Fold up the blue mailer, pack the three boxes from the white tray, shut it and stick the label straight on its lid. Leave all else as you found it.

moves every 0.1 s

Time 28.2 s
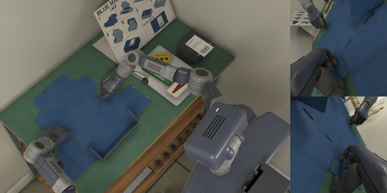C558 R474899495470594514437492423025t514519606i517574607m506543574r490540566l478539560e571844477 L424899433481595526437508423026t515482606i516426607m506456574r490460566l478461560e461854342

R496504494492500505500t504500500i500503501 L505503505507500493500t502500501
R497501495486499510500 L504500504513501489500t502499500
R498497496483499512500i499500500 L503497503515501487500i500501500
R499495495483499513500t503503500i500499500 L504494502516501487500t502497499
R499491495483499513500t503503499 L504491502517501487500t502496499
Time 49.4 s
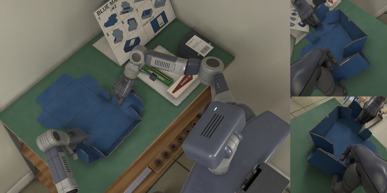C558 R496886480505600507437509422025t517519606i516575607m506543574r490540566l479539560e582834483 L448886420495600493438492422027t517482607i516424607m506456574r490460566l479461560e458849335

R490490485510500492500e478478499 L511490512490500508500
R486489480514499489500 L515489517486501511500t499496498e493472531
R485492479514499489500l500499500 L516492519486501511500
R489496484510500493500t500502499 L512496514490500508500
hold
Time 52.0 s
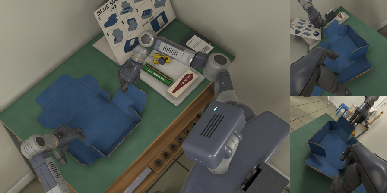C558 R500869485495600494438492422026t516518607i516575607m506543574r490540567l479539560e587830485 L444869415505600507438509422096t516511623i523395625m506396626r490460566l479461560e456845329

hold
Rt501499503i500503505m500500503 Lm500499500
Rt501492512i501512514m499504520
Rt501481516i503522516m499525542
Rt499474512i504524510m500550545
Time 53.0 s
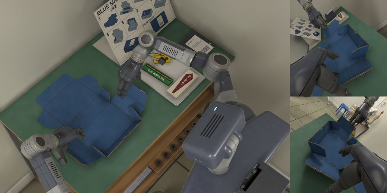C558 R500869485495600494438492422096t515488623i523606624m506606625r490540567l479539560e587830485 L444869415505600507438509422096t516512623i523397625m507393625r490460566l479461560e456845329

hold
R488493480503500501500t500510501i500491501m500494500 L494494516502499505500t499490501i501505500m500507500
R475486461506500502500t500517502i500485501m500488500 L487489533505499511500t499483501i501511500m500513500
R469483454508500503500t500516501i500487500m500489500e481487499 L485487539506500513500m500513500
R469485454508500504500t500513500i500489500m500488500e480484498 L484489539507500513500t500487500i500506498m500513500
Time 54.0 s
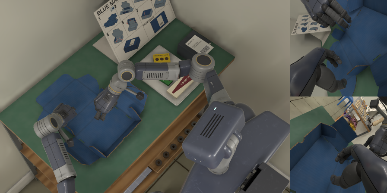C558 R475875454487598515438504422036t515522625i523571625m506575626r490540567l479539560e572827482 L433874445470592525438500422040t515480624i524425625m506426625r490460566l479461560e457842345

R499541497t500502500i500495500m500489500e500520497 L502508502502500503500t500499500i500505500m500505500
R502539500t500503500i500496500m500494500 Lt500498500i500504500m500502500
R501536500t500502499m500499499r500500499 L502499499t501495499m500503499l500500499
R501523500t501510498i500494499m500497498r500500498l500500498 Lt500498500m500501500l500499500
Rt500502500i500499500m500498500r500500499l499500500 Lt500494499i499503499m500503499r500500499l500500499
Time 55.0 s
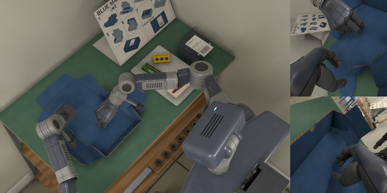C558 R475891454486598515438503422023t515528624i523566625m506566625r490540566l478539560e572837480 L433875445468591525438500422034t515478624i524429625m506429625r490460566l479461560e457844344

R500507499t500499500 L500516499t500495500m500505500l500500499
R500511499500501500500 L500524499t500495500m500505500
R500512499 L499525499500501500500t500496500i500504500m500505500
R502512501i501501501 L499519499t500496500i500504500m500505500
R502512502i501503502 L500509500t500496500i500504500m500505500
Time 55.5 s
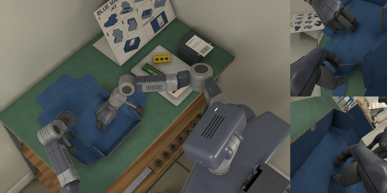C558 R474894453485598515437502422022t515528624i523563623m506566625r490540566l478539560e572839479 L433885444469592526437500422019t515471624i523436625m506437625r490460566l479461559e460850344

Lt500496500i500504500m500505500
Ri502505503 Lt500496500i500504500m500505500
R503511503502500498500i502507503 Lt500496500i500504500m500505500
Ri502508503 L501500501t500496500i500504500m500505500
Lt500496500i500504500m500505500
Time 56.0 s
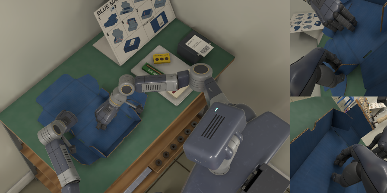C558 R474894453485598514437502422022t515527624i523562624m506566625r490540566l478539560e572839479 L433886445469591526437500422007t515465624i524442625m506445625r490460566l479461559e460850344

Ri502509503 Lt500495500i500504500m500505500
Ri502510503 Lt500495500i500504500m500504500
Ri502511503 Lt499500500i500505500m500501500
Ri502511503 Li500505500
Ri502512503 Lt500493498i499501499m499504498r500500499
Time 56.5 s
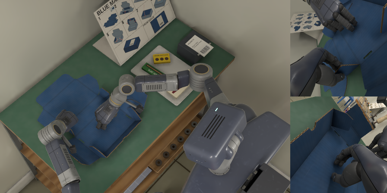C558 R474894454485598514437502422022t515527624i523563625m506566625r490540566l478539560e572839479 L433886445469591526437500422002t515464625i524448626m507448626r490460566l479461559e460850344

Lt501485495i499502498m499507497r500500497l500499498
Ri502513503 Lt502481493i499504497m499508496l501500497
Lt502483494i499506498m499509496r500500497l501499497
Ri502514503 L499500501m499509495r500500497l501499498
Ri503514503 Lr500500497l500500498
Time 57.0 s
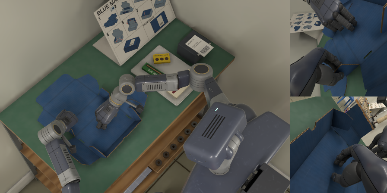C558 R474894454485598514437502422023t515527624i523564625m506566625r490540566l478539560e572839479 L433886445469592526437500422000t515461624i524447625m505448626r490460562l479460556e460850344

Ri503514503 Lr500500497l500500498
Ri503515503
Lr500500497l500499498
Ri503515503 L500500500
Ri503516503 L505496497e498498493
L512492492r499499498l500499498
L517491488
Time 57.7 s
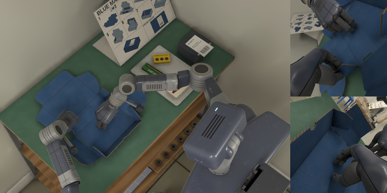C558 R474893454485598514437502422023t515527624i524564625m506566625r490540566l478539560e572839479 L435884443468591526437500422000t514461624i523448625m505448625r490460558l478459552e459850342

Ri502516502 L520493485
Ri502517502 L522497484r500498499
L523502483
L523508483
L521513484e506510483
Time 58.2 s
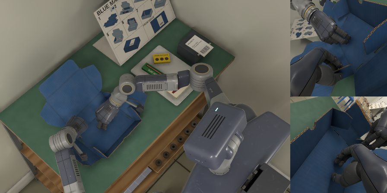C558 R475893454485598514437502422024t515527624i524566625m506566625r490540566l478539560e572839479 L445882436468591527437501422000t511461624i523448625m505449625r490458556l478458551e461855332

L517517487t507483494r500499500
L513518490
L509517493
L504515497
hold
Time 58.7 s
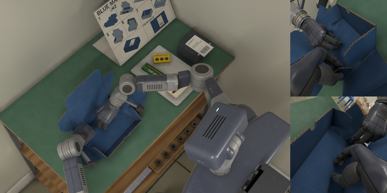C558 R475893454485598514437502422024t515527624i524566625m506566625r490540566l478539560e572839479 L452888431468591527437501422000t513461624i523447625m505449624r490457556l478458551e464859327

Li498506497m501507497
hold
hold
hold
R505492503498502502500e510496505
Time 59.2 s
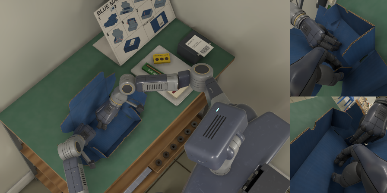C558 R475893454485598514437502422024t515527624i524566625m506566625r490540566l478539560e572839479 L452888431468591526437501422000t514461624i523447625m507449625r490457556l478458551e464859327

R510471505495504505500 L498505501
R512462506494505506500i500499500
R516467506495505505500i498488499
R516471506495505505500i498487498
R517473507495505505500i499491498e524497504
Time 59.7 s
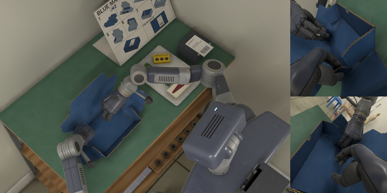C558 R481878457476597506431488428026t515527624i524570626m506566625r490540566l478539560e585838483 L451888431468591526437501422000t515461624i523447625m507449625r490457556l478458551e463859327

R530477510494506506500e541501503
R543482513493508507500
R542493517497510510500
R531505519501510511500
R516518512502507506500e528520487
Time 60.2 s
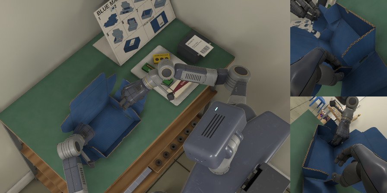C558 R499871465461592505424472441024t515527624i524566625m506566625r490540566l478539560e612845479 L451888432468591526437501422000t515461624i523447625m507449625r490457556l478458551e464859327

R504527503e509515492
R499526500500500500500e501513494
R500520499e500510495
R501511499
hold
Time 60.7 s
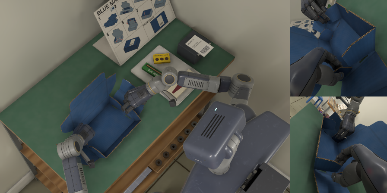C558 R500882466460591506424471442024t515527624i524566625m506566625r490540566l478539560e615851476 L451888432468591526437501422000t515461624i523447625m507449625r490457556l478458551e463859327

hold
Lt505484494
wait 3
R499500500
hold
hold
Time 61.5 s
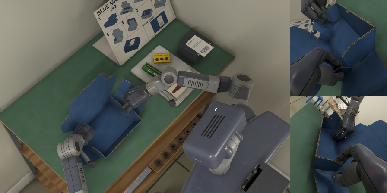C558 R500882466460592506424471442024t515527624i524566625m506566625r490540566l478539560e615851476 L451888432468591526437501422000t515461624i523447625m507449625r490457556l478458551e464859327

hold
R501504498t500504500i500495500m500495500
R500508498
R500507499t500504500i500495500m500495500
Rt500504500i500495500m500495500
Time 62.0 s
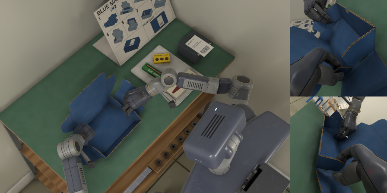C558 R500885466460591506424471442015t515531624i524561625m506561625r490540566l478539560e615853475 L451888432468591526437501422000t515461624i523447625m507449625r490457556l478458551e464859327

R500500499t500504500i500495500m500495500
Rt500504500i500495500m500495500
Rt500504500i500495500m500495500
R499500499t500504500i500495500m500495500
R495502501496498497500t500505500i500495500m500495500
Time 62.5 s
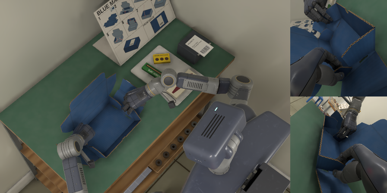C558 R499885466461592506424471442002t515536625i524553626m506554626r490540566l478539560e615853475 L451888432468591526437501422000t515461624i523447625m507449625r490457556l478458551e464859327

R492506504492497494500t501506498i499497499m500497498
R490509507490496492500t502517493i498493496m499492495r500500497l500500498
R490511508489496491500t503527487i497489494m499487491l501500497
R491512507490496492500t504528486i497488494m498485491r500500497
R493513505491497493500m497484491r500500497l501501497
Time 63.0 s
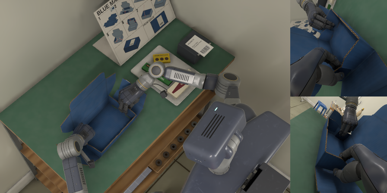C558 R495891469475596485424471442000t516540623i525551624m509554625r490540563l479539557e602852478 L451888432468591526437501422000t515461624i523447625m507449625r490457556l478458551e464859327

R496511502495498496500i495488494r500500497
R498509499t503526488r500500497l501501498e494500500
Rm495483490r500500497l500500498
hold
Ri498486494r500501497l500500498 Lt505483494i500506498m498508497
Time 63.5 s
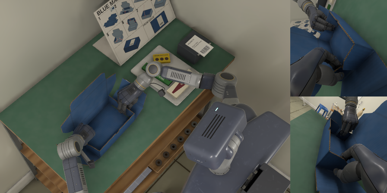C558 R494892468477596482424470442000t515540623i521551624m508554626r490540559l479540554e598852478 L451889431468591526437501422000t515461624i523447625m507449625r490457556l478458551e464859327

hold
Lt504487495i499504498m499506497
Rr500501498l500501499 L500501499t501496499i499502499m500502499
L500500499t500501500i499499500m501499500
L500498500t500502500i499498500m501498500
Rm497483489r500501498l500501499 L500494500t500503500i500497500m501497500
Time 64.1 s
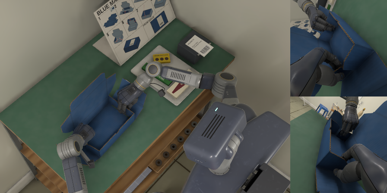C558 R494892468477596482424470442000t514540623i519551625m508554626r490542557l478541552e598852478 L451888431469591526437500422002t515463625i523445625m507447625r490457556l478458551e463859327

L500478500t500504500i500496500m500496500
L500463499500500499500t500511500i500488500m500486499r500502503l501502502
L498459498500500493500t500516500i500485501m499484500r500503504l500502505e488479506
L496463496500500486500i501486500m499485500r500502506l500501504e490481507
L494466492500500483500l500501502e493485506
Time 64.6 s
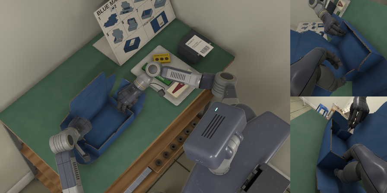C558 R494893468477596482424471442000t513540623i519551625m505554626r490543556l478542551e598852478 L451873431475594526437505422030t515476625i523431626m507431625r490459559l478460554e459851329

L494469487500501483500l500500502e495489503
L492476479500501483500r500500502e497493497
L490483472500501483500r500500502e499497491
L490488468500500483500r500500502l501500502e501501489
L491492470500500484500r500500502e501501490
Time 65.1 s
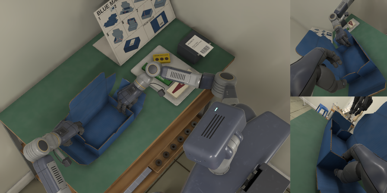C558 R494892468477596482424471442000t513540623i519551625m505554626r490543556l478542551e598852478 L447860418510596525442526423040t515480624i524426625m507426625r490460564l478460557e458848326

L494496481500500490500r500500502e500500495
Ll500500501
Rt505526488r500501500
hold
R501505500
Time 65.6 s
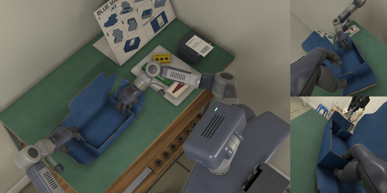C558 R494893468477596482424471442000t513540623i519551625m505554626r490543556l478542551e598852478 L446858414518595525445531423040t515480624i524426625m507426625r490460566l478460559e458848325

hold
L494504492501500499500
L483510479503500498500
L476516470504500497500
Rt504525488 L476522470504499497500
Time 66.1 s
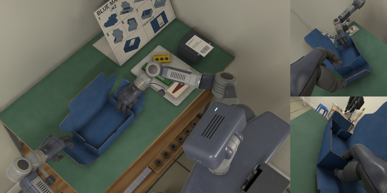C558 R494893468477596482424471442000t513540623i519551625m505554626r490543556l478542551e598852478 L438864405521593530446537424040t515480624i524426625m507426625r490460566l478460559e459851321

L481529476504499497500e507510491
L488537485504500497500e508512495
L494542492504500497500
L497544496504499497500
L505531506505499497500
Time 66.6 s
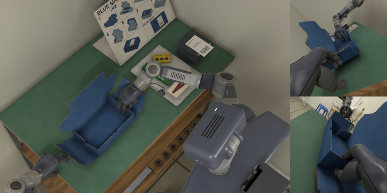C558 R494893468477596482424471442000t512540623i519551625m505554626r490543556l478542551e598852478 L433885399527589538450546427040t515480624i524426625m507426625r490460566l478460559e464859320

L517508521507500496500
L522491528509500495500
L521485525511500493500e506510508
L519485523512500491500m500499500e507510508
L519488523513500491500e509512511
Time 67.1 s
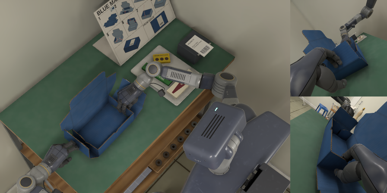C558 R494893469477596482424471442000t512540623i519551625m505554626r490543556l478542551e598852478 L444879413538576553457565438039t515480624i524426625m506426625r490460566l478460559e469866324

L520492525511500493500e509513512
L521495526e507509511
Rt503525489m500482488 L521499526502502499500i500497501e503504512
L519504525501505499500
L515506519500506500500i500497501
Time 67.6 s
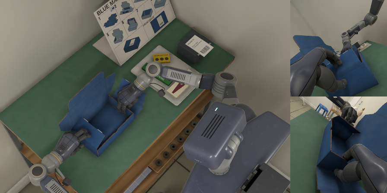C558 R494892468477596482424470442000t512540623i519551625m506554625r490543556l478542551e598852478 L454878425544569558459572445040t515480624i524426625m507425625r490460566l478460559e472870331

Rm499481487 L507503509
L502501502i500500499
Li500501500
Li500501500m500500501
L501505501499500500500
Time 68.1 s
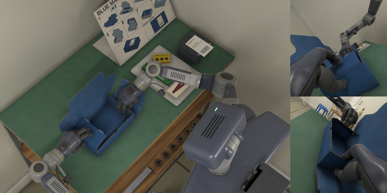C558 R494892468477596482424470442000t512540623i519551625m505553625r490543556l478542551e598852478 L456879427545569556457572446040t515481624i524426626m507425625r490460566l478460559e471869333

L500512502497500502500
L500517503496500503500
L501519503496500503500
Rt503525489m499482488 L502519502496500503500t501500500m499502500
L502516502495500504500
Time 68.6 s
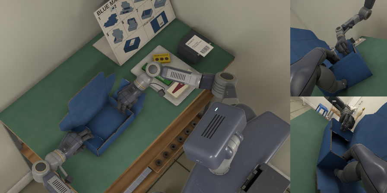C558 R494892469477596482424471442000t512540623i519551625m506553625r490543556l478542551e598852478 L456887428542575552453567442042t515481624i524425626m506424626r490460566l478460559e471869334

L502513502493500505500
L503515503491500506500
Rm498481487 L504517505489500507500i500502499m500502499r500501501e494494500
L505519506486500507500m500502499
L505519504484501508500t499500500m500502499r500501502
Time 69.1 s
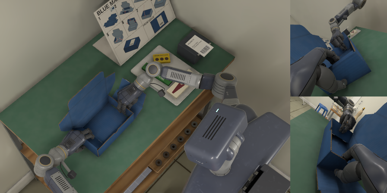C558 R494892468477596482424471442000t512540623i519551625m506553625r490543556l478542551e598852478 L456888428529586541445550433040t516481624i524426625m506426625r490459564l478460559e469866332

L503518502481501510500m500501500
L502516500479501511500r500501503
L502516500478501512500i500500501
L502516500482501509500m501500500r500502505
L502517500488500503500
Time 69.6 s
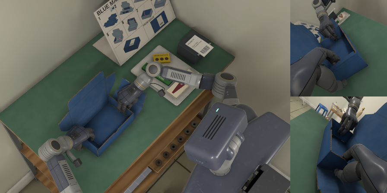C558 R494892469477596482424471442000t512540623i519551625m506553625r490543556l478542551e598852478 L455888427509598517438519423041t515481624i524425626m506426625r490461561l478460559e463858333

Ri501486493m499482488 Li499501500r500501506
Lr500500507
Ri500488494 Lr500500508
Ri499493497m500482489 L502515499t500495500i500501500m499500500r500498506
L502512500r500498505
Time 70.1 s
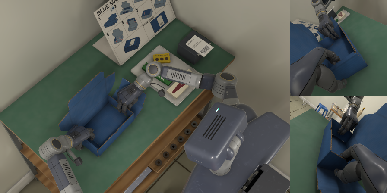C558 R494892469477596482424471442000t512540623i524551624m505554625r490543556l478542551e598852478 L455888427508598516439517423038t515478624i523425626m506425625r491461561l478460559e463858334

L503510500496501498500t500495500
L503508501497501497500t500495500
Rt504524489i498494497 L502506500498501497500t500496500e498497503
L502506500t500496500
L502505500t500496500
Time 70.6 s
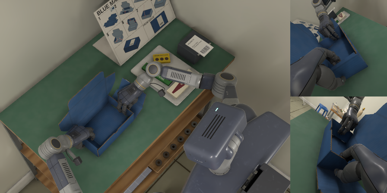C558 R494893469477596482424470442000t512540623i524551624m505554625r490543556l478542551e598852478 L455888427510598515439518423032t515472624i523425626m506425625r491461562l478460559e462857334

L502505500t500496500
L502504500t500496500
L502503500t500497500
Lt500496500
L501502500t500500499i500502500
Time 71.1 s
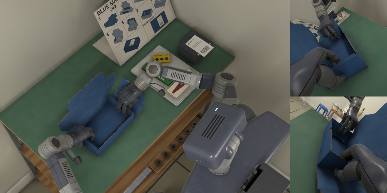C558 R494893469477596482424471442000t512540623i524551624m505554626r490543556l478542551e598852478 L455888427510598515439518423027t515468625i523425626m506425625r491460564l478460559e462857334

Rt505524489i498492497m500481488 Lt501489496i500507498m500506498r499499501l501500499
L501502500t502478492i499513497m500512497r499499498l501500498
L501502499501501498500t503471488i499516496m500515496r500500497l501500497
L501501499504501496500t503472487i499511497m500510497r500500497
L501501499507500494500t504471487i499508498m500506498r500499497l500500498
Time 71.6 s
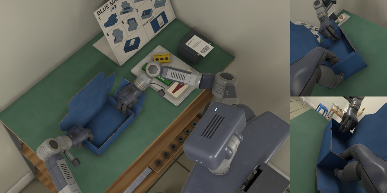C558 R494892469476596482424471442000t513540623i525551625m505554626r490543556l478542551e598852478 L455888427513597518439522424009t515462623i523438623m506438622r490459561l479460556e462857333

L501501500508500492500l500500498
L502501501507500493500t503473487m500503499r500499497l500500498
Rt506524490i497494498m499480487 Lt503473487i500506499m500504499l500499498
L502500501m500505499r500499497l500499498
Ll500499498
Rt507524489i498492496m499479486 Li499507498l500499498
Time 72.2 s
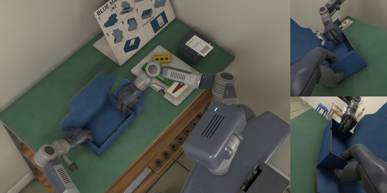C558 R494892469477596482424471442000t512540623i523551625m506554626r490543556l478542551e598852478 L455888427520595525440532426005t516459623i523439624m506438623r490456559l478459553e465861332

L502500501503500497500r500500498l500499498
L502500500507500493500
L502500501504500496500
Ri498493497m500480487 L503500503494500504500r500501498
L504499503490500507500i499508497m499506497
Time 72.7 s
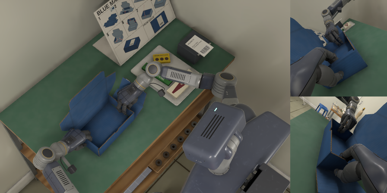C558 R494892469477596482424471442000t512540623i524550624m505554626r490543556l478542551e598852478 L454888427521594527441534427005t516458622i523438624m506438623r490456556l478458551e465862332

L504500503494500504500t502474488i499510497m499508497
hold
hold
Rt508524489m500480487
R501504499t504513496i499497499m500489494 L503503502
R501502499t499500500i500500501m500499500 L503507502
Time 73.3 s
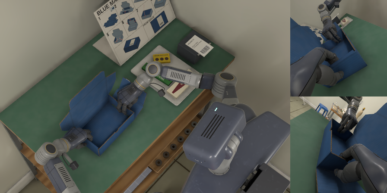C558 R494892469477596482424471442000t512540623i524551625m505555626r490543556l478542551e598852478 L454888427517596522440528425005t515457623i524438624m506438623r490457556l478458551e464860333

R501501499t500498500i500501500m500501500 L504511502497501501500e499498502
R500499500t500497500i500503500m500502500 L504514502494501503500
R500488500t501497500i501507501m500503499 L504515502491500506500t503475487i498512496m500510496
R500470500t502492500i501511500m500508499r500499502l500499501 L505515503487500508500
R501457501500498500500t502484500i501519500m500515499r500498506l500500503e498478510 L504513503487501507500
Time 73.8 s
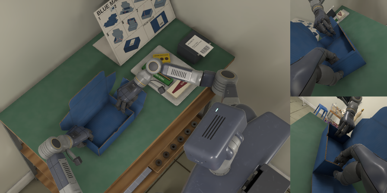C558 R494884468477596482424471442013t513533624i525560625m505562625r490543557l478541552e598849479 L454888427507599512438514422004t516456623i524438625m506437624r490458554l478458551e462856334

R501451503500494500500t502485501i500516500m501515500r500499504l500499504e494473511 L504507501491501504500
R502451508499492501500i499511500r500497504l501498506e490474509 L503505501494501502500
R506454516499491501500r500498504e489475507 L503505500
R511463527500491501500t501498500r500499505l500500502e488477506
R515475537500491501500l500500502e487482504
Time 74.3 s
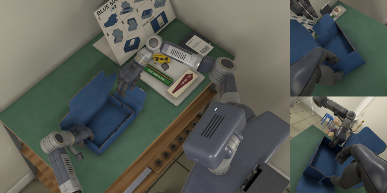C558 R497861478479595479434470431040t515520624i524574625m506574626r490540565l478540558e594835484 L455888427504600507438508422004t515456623i523438625m506438623r490457555l478458551e460854335

R513486533499493501500e488488502
R507494517499496500500
hold
hold
R500501499
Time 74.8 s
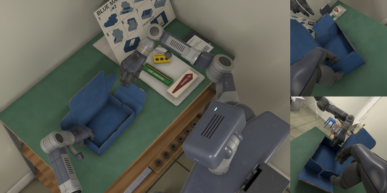C558 R500858484480595477438469428040t515519624i524574625m506574626r490540566l478539559e591832485 L455888427504600506438508422004t515456623i523438625m506438623r490457555l478458551e460854336

hold
hold
R500501500
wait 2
R501500499
hold
R502501502
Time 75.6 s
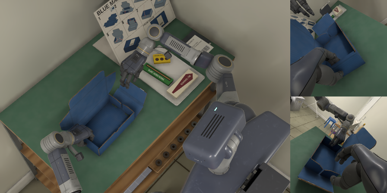C558 R500859484480595477438469428040t515519624i524574625m506574626r490540566l478539559e591832484 L455888427504600506438507422004t515456623i523438625m506438623r490457555l478458551e460854336

R512506514499501502500
R522512526497501503500
R526519530495501504500
R523524527495501504500e504509498
R517533519496501503500
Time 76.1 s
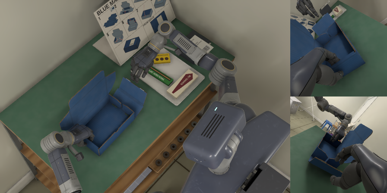C558 R511868497473592471439460432040t515519624i524574625m506574626r490540566l478539559e595837484 L455888427504600506438507422004t515456623i523438625m506438623r490457555l478458551e460854335

R510540511496501503500
R505544505496501504500
R501540500496501504500
R491520487495500504500
R481498474494500506500e498512495
